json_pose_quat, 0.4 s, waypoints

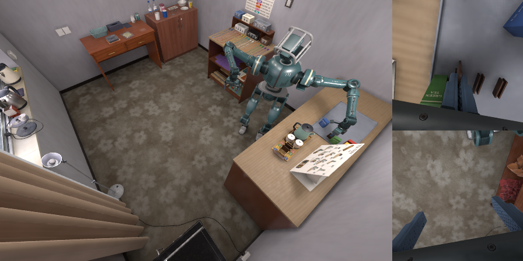R 325 -342 204, 0 0 -100, 0 100 0, 110. L 254 621 49, 0 1 -100, -92 39 0, 3. Base. Camera 1489 2 1298, -45 -30 -84, -52 86 -3
{"right": {"position": [0.325, -0.342, 0.204], "rotation": [0.000, 0.001, -1.000, 0.000], "gripper": 0.110}, "left": {"position": [0.254, 0.621, 0.049], "rotation": [0.004, -0.552, 0.834, 0.003], "gripper": 0.003}, "base": [0.000, 0.000, 0.000]}

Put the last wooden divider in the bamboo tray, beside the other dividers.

{"left": {"position": [0.260, 0.617, 0.131], "gripper": 0.000}}
